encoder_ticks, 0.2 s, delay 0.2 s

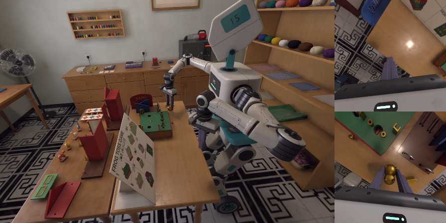R joints 102 56 -110 114 -88 78 -158, 415 -255 85, 0 0 -100, 56 -83 0, 43. L joints 111 87 -92 135 -76 102 -81, 290 341 193, 0 0 -100, 76 -64 0, 0. Torso joints 326. Base. Camera 458 908 759, -1 -85 -53, -100 4 -5
3214,2686,792,3344,1051,2937,250,43,3313,3037,996,3580,1185,3212,1128,0,326,0,0,2048

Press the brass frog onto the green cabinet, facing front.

3283,2572,837,3241,1157,3003,330,33,3314,3037,996,3579,1186,3213,1127,0,326,0,0,2048
